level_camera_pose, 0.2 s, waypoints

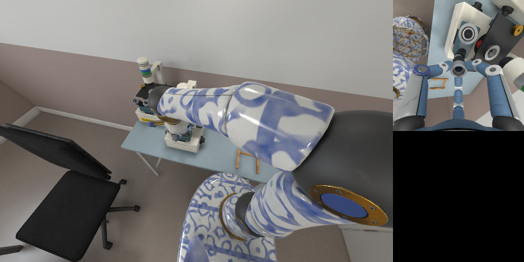R -59 468 324, 10 95 30, 40 -32 86, 26, tips 0 -20 145, 18 11 145, -19 11 145. Base. Camera 717, 0 83 56, 100 0 0
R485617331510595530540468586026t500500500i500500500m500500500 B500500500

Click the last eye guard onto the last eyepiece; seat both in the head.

R485618332510595531540468586011t500525487i471483480m529484481
